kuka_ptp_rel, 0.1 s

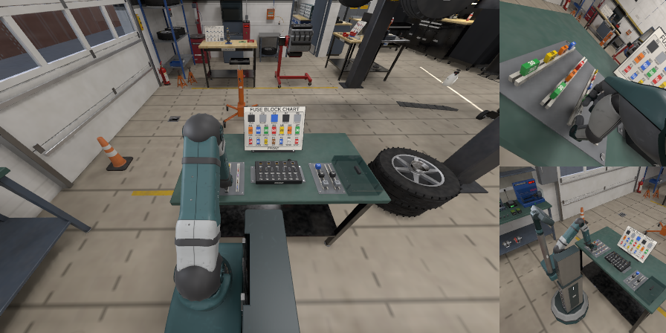R joints 90 44 123 -24 0, 72 -493 21, 0 0 -100, -1 -100 0, 13, tips 17 27 106, 17 67 108, 7 43 74. Torso joints 745. Base. Head -90 47. Camera -60 93 817, 0 -69 -73, -100 0 0

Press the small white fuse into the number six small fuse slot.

GRIP(12.5)
